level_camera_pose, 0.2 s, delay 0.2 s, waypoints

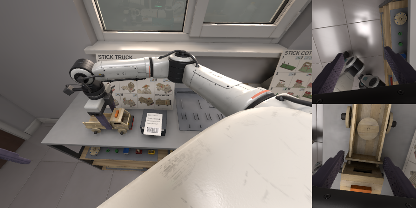R -217 433 284, 0 100 0, 3 0 100, 83. L -404 350 28, 0 100 -1, 3 1 100, 86. Base. Head -33 49. Camera 497, 0 75 66, 100 0 0
R446608321500600500503500600083 L399588257500600499503501600086 B500500500 E500500

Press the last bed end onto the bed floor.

R446601321500600500502500600083 L399588257500600498503502600086
